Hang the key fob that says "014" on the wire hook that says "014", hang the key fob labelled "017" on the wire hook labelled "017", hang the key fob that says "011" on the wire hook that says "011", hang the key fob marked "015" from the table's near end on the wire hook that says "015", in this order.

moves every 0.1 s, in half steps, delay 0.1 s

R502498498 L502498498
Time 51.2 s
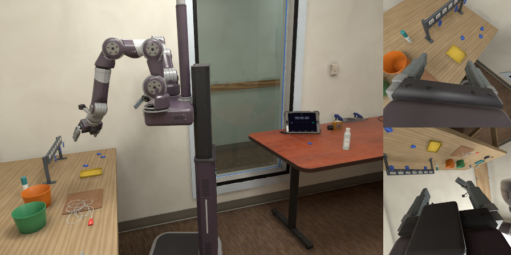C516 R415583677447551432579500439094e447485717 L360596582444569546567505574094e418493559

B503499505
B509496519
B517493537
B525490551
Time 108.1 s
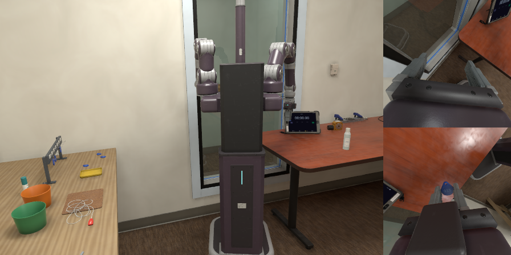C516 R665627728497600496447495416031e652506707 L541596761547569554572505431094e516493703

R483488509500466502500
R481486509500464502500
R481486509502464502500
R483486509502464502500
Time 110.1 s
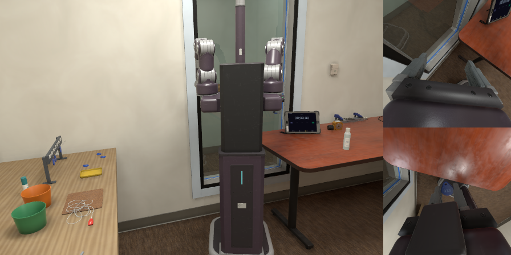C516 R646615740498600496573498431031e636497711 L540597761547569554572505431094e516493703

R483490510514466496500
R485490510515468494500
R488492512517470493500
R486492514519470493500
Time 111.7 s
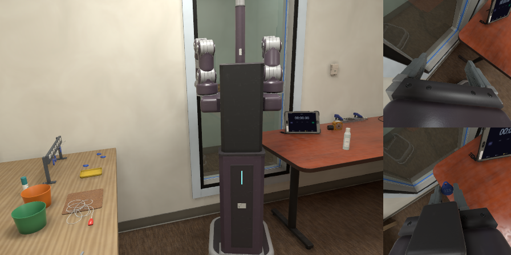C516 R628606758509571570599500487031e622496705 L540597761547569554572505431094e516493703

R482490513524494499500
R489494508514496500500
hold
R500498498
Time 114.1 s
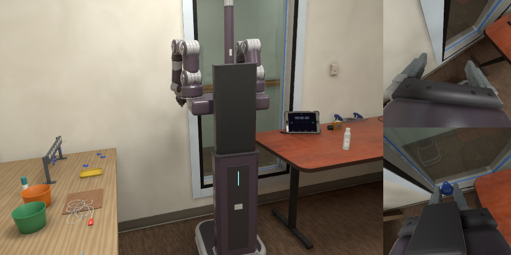C516 R563605769483564575597500523031e576499716 L481597742527569567591505458094e477493679

B494538577
B493538579
B492539583
B492540584
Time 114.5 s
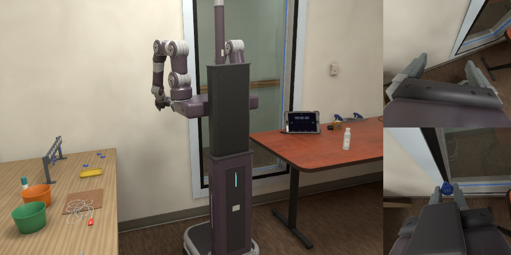C516 R516605763465564568589500545031e541499714 L443597717510570571598505481094e454493655

B493540582
B493539581
B493539581
B493538578
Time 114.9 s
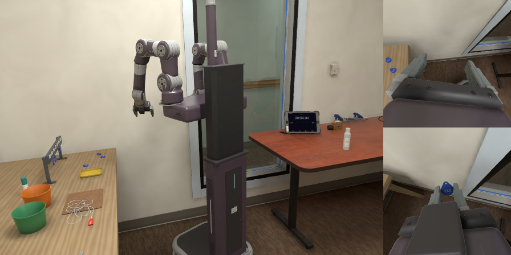C516 R471605744449564558575500566031e507499704 L412597682492569572600505506094e438493625

B493536575
B494534571
B495532566
B495529560
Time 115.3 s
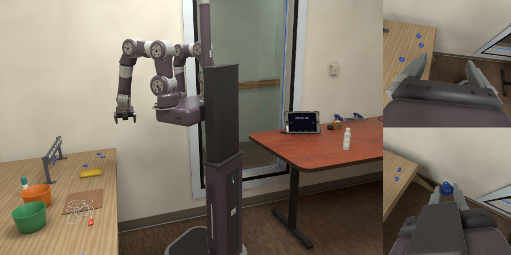C516 R437605719438564546559500580031e481499688 L392597646477569568596505527094e430493596

B495527556
B496524549
R504498499 B497520541
B498516534
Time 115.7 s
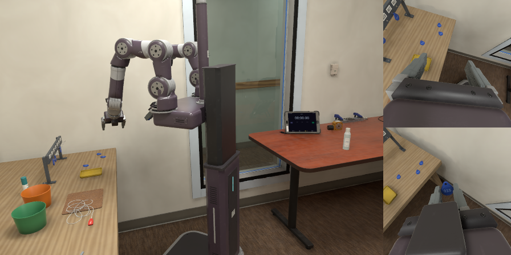C516 R416605698432564536546500589031e465500674 L383597619467569564591505541094e428493575

B498512527
B499509519
B500505510
B501500505
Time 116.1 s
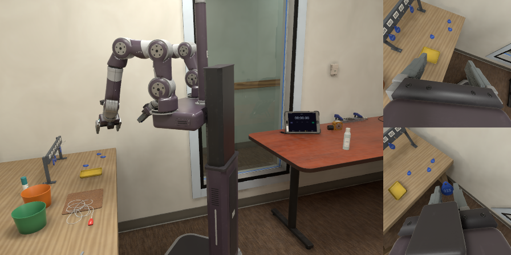C516 R409605689430564532541500591031e459500668 L381597608463569562588505547094e428493567

B506494510
B513486521
B521478534
B528472545
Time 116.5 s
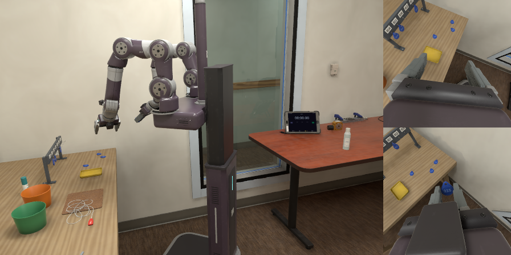C516 R402604690428564527535500594031e452500672 L379596607459569560585505552094e428493570

B535466555
B540462563
B545458570
B548455575
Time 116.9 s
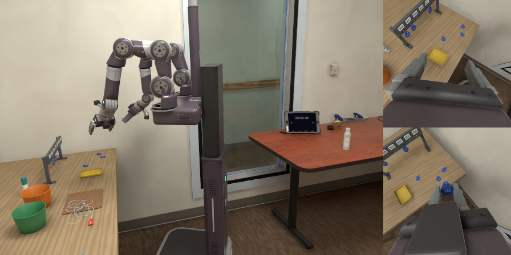C516 R376605692424564513517500598031e429500683 L369596606449569551574505567094e424493578

B549455577
B549455576
B549455576
B545458571
